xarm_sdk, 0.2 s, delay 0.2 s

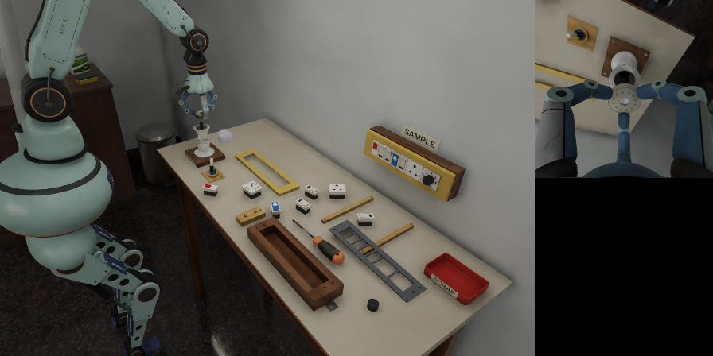R 405 -28 964, 0 1 -100, 17 98 0, 39, tips 0 -26 133, 24 14 132, -24 14 132. Base. Camera -70 -1150 1529, 45 69 -57, 83 -55 0
arm.set_servo_cartesian([404.8, -27.6, 964.1, 179.7, -0.2, 170.0])
arm.set_gripper_position(230)
arm.move_thumb(0.0, -25.9, 133.2)
arm.move_index(24.2, 13.7, 132.5)
arm.move_middle(-24.2, 14.2, 132.3)
base.move(0.0, 0.0, 0.0)

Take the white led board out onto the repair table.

arm.set_servo_cartesian([481.0, -20.8, 950.2, 179.7, -0.3, 170.0])
arm.set_gripper_position(142)
arm.move_thumb(0.0, -2.1, 116.0)
arm.move_index(-5.8, -3.3, 107.2)
arm.move_middle(5.6, -3.0, 107.0)
base.move(-0.2, 0.1, 0.0)
